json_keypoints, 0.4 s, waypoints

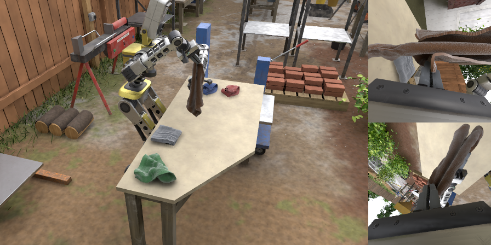R 453 -300 1197, 39 59 -71, -76 -24 -61, 4. L 414 -259 963, 5 -98 -21, -33 -21 92, 3. Base. Camera 831 -1738 1803, -25 79 -56, 95 30 1
{"right": {"points": [406.6, -369.9, 1281.7, 462.5, -296.7, 1203.8, 444.4, -302.3, 1189.2]}, "left": {"points": [408.0, -141.7, 987.4, 410.6, -261.4, 973.1, 418.3, -256.5, 951.9]}, "base": [0.0, 0.0, 0.000]}

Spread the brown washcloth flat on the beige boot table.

{"right": {"points": [404.3, -366.7, 1279.1, 460.1, -293.9, 1200.8, 442.0, -299.6, 1186.3]}, "left": {"points": [407.3, -129.7, 990.3, 408.4, -248.9, 972.4, 417.3, -243.4, 951.4]}, "base": [-1.0, 0.0, 0.000]}
